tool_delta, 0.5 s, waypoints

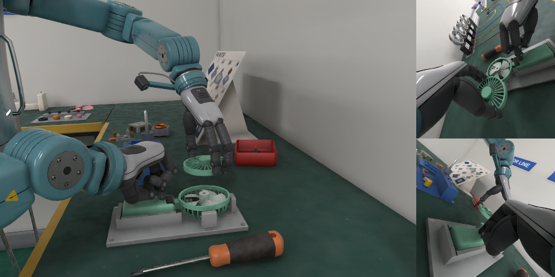R -81 228 503, 28 86 43, 48 -51 71, 0, tips 21 44 80, 17 46 124, 6 44 74. L -12 205 600, 0 100 0, -57 0 82, 77, tips 15 -3 125, 25 -95 126, 7 -96 125. Base. Camera 278, -1 26 97, 100 3 0

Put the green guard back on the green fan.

R498487516505498501500t500499500i503487494m500500500 L548436503500500518485t504446487i497529499m500529495 B500500500
